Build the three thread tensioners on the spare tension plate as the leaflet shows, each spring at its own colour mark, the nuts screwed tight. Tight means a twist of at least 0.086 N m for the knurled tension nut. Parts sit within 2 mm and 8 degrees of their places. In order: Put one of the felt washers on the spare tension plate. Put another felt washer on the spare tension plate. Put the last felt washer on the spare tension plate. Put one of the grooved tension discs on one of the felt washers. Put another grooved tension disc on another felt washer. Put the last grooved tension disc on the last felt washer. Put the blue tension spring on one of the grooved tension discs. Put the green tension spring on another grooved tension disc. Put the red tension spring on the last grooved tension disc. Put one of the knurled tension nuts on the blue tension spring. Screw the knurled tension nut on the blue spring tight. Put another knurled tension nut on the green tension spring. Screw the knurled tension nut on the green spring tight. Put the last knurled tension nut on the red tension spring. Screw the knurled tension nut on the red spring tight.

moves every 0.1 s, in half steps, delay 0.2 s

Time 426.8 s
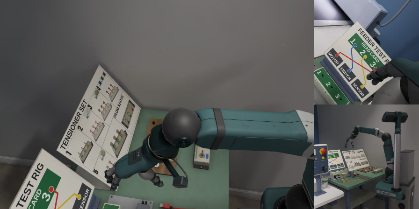C548 R478655321500600499400500499096t515488623i521606624m504606625e591629327

hold
R500498500
R500494500e500494500
R500486500e500486500
R500478500e500478500
R500472500e500472500
R500468500e500464500
R500462500e500458500
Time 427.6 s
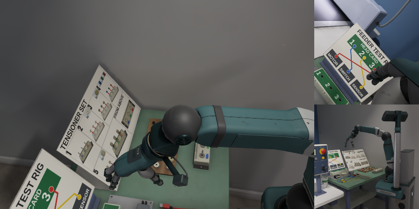C548 R478653321500600499400500499096t515488623i521606624m504606625e591627327

R500454500e500456500
R500448500e497456501
R500446500e497456501
R499450502e498456499
R502452501e500456500
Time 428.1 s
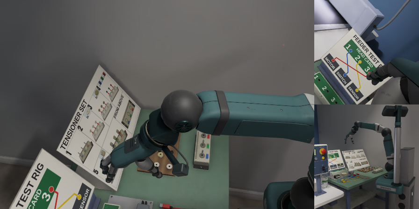C548 R478642321500600499400500499096t515488623i521606624m504606625e591616327

R502456501e500456500
R500456500e500456500
R500458500e500456500
R500460500e500456500
R500458500e500456500
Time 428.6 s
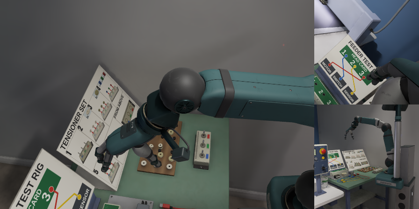C548 R478629321500600499400500499096t515488623i521606624m504606625e591605327

R500454500e500456500
R500456500e500456500
R500456500e500456500
R500456500e500456500
R500458500e500456500
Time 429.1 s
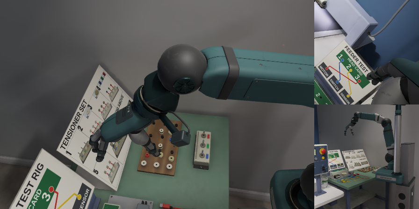C548 R478618321500600499400500499096t515488623i521606624m504606625e591593327

R500456500e500456500
R500456500e500456500
R500458500e500456500
R500456500e500456500
R500456500e500456500
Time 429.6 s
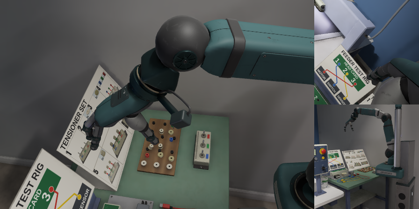C548 R478606321500600499400500499096t515488623i521606624m504606625e591582327

R500454500e500456500
R499456502e500456500
R499454502e500456500
R500458500e500456500
R500456500e500456500
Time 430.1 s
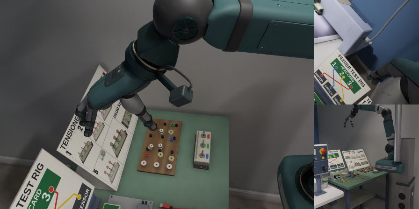C548 R478595321500600499400500499096t515488623i521606624m504606625e591570327

R500456500e500456500
R500456500e500456500
R500458500e500456500
R502458501e502456501
R502456501e500456500
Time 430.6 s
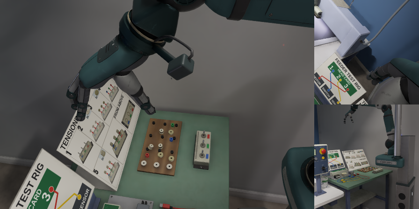C548 R478583321500600499400500499096t515488623i521606624m504606625e591558327

R500454500e500456500
R500456500e500456500
R500458500e500456500
R500458500e500456500
R500454500e500456500
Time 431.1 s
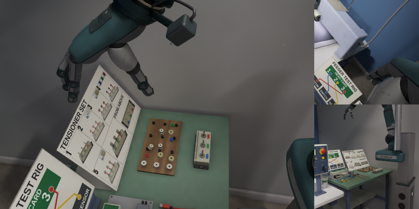C548 R478572321500600499400500499096t515488623i521606624m504606625e591547327

R500456500e500456500
R500462500e502456501
R500470500e504456500
R500474500e503466499
R500480500e500478500
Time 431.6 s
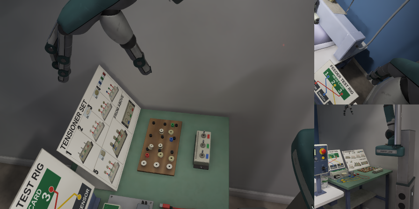C548 R478561321500600499400500499096t515488623i521606624m504606625e591536327

R500488500e500490500
hold
hold
hold
Rm500497500
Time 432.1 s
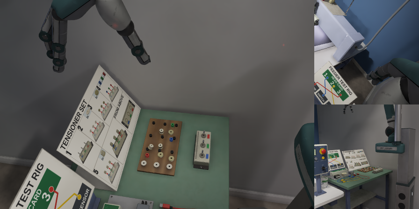C548 R478557321500600499400500499096t515488623i521606624m504606625e591530327

Ri498500500m500480498
Ri496500500m500453483
Ri495500500m502445459
Rm502463455
Ri498500500m502486469
hold
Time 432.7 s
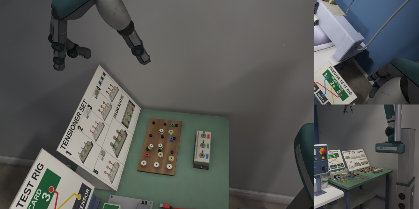C548 R478557321500600499400500499078t515488623i517606624m504557606e591530327

hold
R488518511500502500500t500502501i500498501
R474536524502504501500t500512501i500489501m500500499
R462556535502506501500i500489501
R456568544501508503500t500512501i500487500
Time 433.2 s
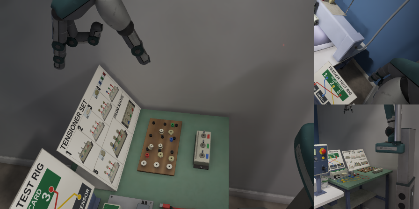C548 R477558322500600499400500499071t515488623i516605624m506543575e591530327

R458578549501508503500t500507499i500487500
R462582554502508504500t500506499i500487500
R464584558502510504500t500509499i500487500
R468584560501510503500t500511500i500488500
R475584560502510504500t500511500i500494500
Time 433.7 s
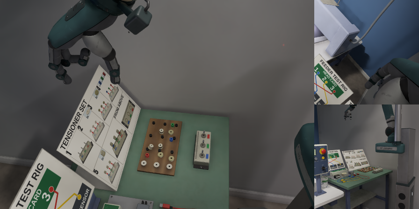C548 R466576333498600501400498506044t515504625i516583625m506543574e584532329

R479586560502508504500t500511500i500496500
R485588562502508504500t500509500i500497500
R490588562502510504500t500502499i500494499
R494588562502510504500t501513497i502482496m500500498
R500588561503510502500t500504499i500497499m500501500
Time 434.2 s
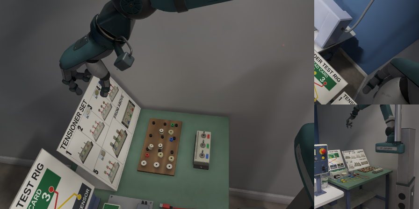C548 R459598348496600502401496514022t515520625i516571625m506543574e577534332

R505588560503510502500t501514498i501491498m500500498
R510588560503510502500t499496501i498510502m500500501
R516588562503510502500t499495502
R522588559503510502500
R526588556502510504500
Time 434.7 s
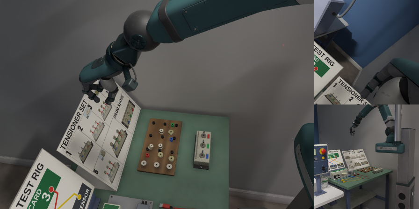C548 R459621363494600504403493523006t516531623i516561624m506543573e570537337

R532586555502510504500
R537586554503510502500
R543584552503510502500
R548582551503510502500
R553582547503510502500
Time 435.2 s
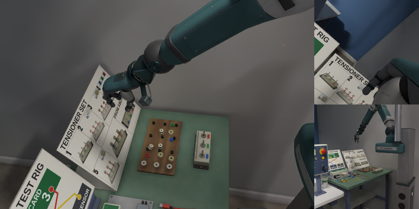C548 R466645377493599507405491531017t515524625i515570625m506543574e563541343

R558580543503512502500
R563578539503512502500
R569574536503512502500
R573572534504512500500
R578570530504512500500
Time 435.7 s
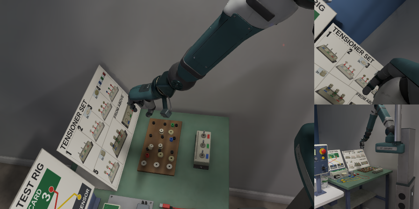C548 R479666389491599510409488540017t515524625i515570625m506543574e558546351

R581568525504512500500
R587564519503512502500
R589558515503512502500
R592554510504512500500
R596550505504512500500
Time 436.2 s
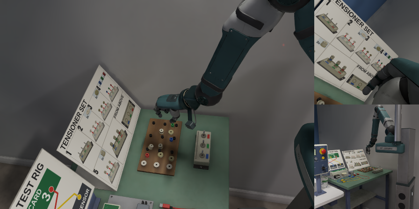C548 R500684395491599514414485549017t515524625i515570625m506543574e555553361

R594542500504512500500
R590534495504512500500
R575526493503510499500
R556518493502508501500
R533510497
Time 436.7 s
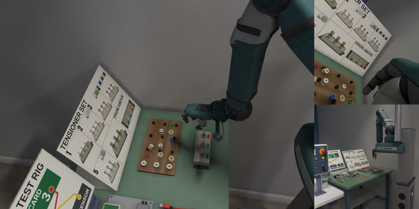C548 R523695396491598519420482557017t515524625i515570625m506543574e554561372

R514504500500502500500
hold
hold
R492516495496500502500
R478534486492502505500
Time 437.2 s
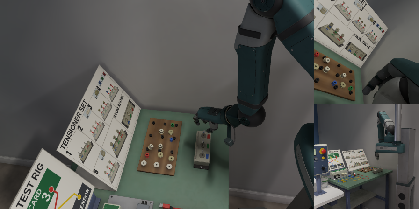C548 R531698395492598520423481560017t515524625i515570625m506543574e555564376

R460542473485504509500
R445542459478506512500
R436544448473508514500
R431546445471508513500
R429552447471510513500
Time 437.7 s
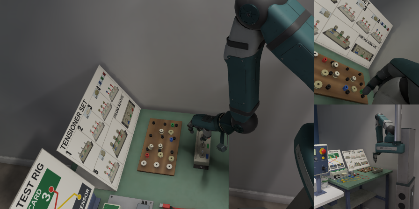C548 R524706390487599510425483564017t515524625i515570625m506543574e547571375

R433554449472510511500
R441552454476510509500
R452546463480508506500
R468538476488504504500
R482528484493502503500
